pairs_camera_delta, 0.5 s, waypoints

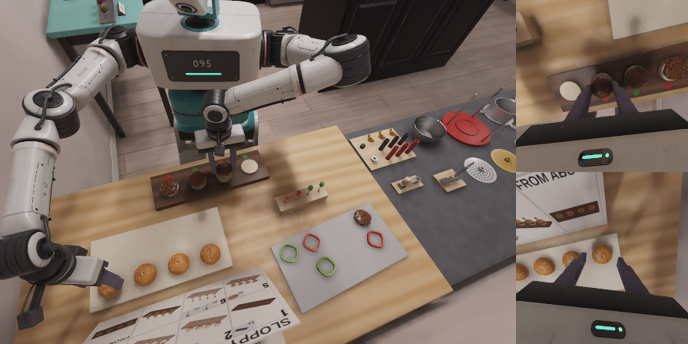R -381 269 603, -5 54 84, -100 -6 -2, 74. L -111 -15 801, -5 54 84, -96 19 -18, 49. Base. Camera 736, 5 -54 -84

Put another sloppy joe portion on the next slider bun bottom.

R: position x=+0 y=+0 z=+0 | L: position x=+0 y=+4 z=+5 rotation rx=-0.1 ry=-0.3 rz=+0.2 grip=-2 | base forward=+0 left=+0 turn_left=+0.0
